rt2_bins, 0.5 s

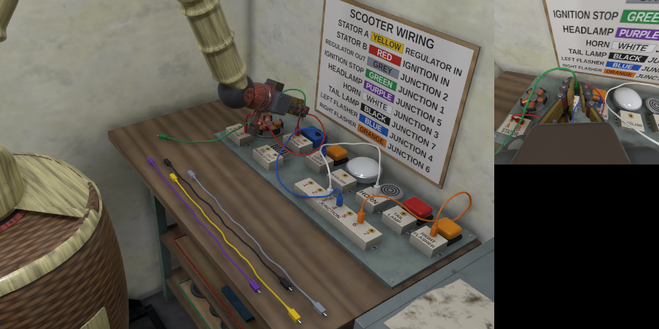R 41 -818 170, 3 -87 -49, -100 -4 2, 11. Base. Camera -707 133 806, 58 -59 -56, -71 -71 0

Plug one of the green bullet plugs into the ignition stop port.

0 141 104 87 92 112 82 255 128 128 128
